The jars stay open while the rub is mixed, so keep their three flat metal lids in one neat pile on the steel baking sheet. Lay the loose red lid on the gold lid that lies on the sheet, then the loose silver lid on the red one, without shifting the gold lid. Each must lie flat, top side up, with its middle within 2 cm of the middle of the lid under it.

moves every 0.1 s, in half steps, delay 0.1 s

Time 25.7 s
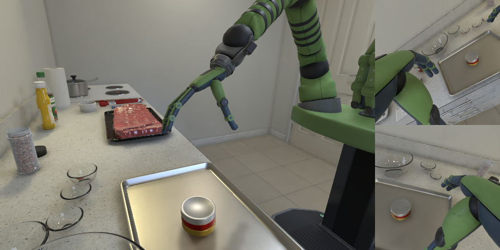C519 R516544376507594466404498472118t515473641i526642630m505649637e598451464 L576514328500600500593500538118t515527641i523390644m506390644e687428362

hold
hold
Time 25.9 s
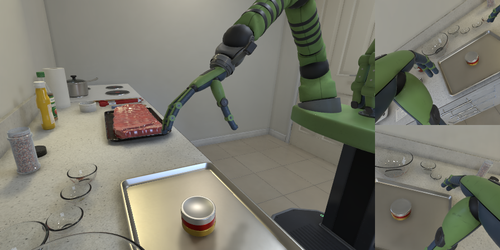C519 R516544376507594466404498472118t515473641i526642630m505649637e598451464 L576514328500600500593500538118t515527641i523390644m506390644e687428362

done
